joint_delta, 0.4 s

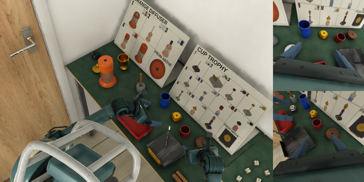R joints 30 22 -28 102 -134 72 -13, 542 -81 849, 47 53 -70, 75 -67 -1, 78. L joints 28 29 -28 101 -142 63 2, 577 154 837, 64 -37 -68, -50 -87 0, 110. Torso joints 346. Base. Camera -76 -254 2021, 48 37 -80, 61 -79 0

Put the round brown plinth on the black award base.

R503478519424412442551500 B500500500
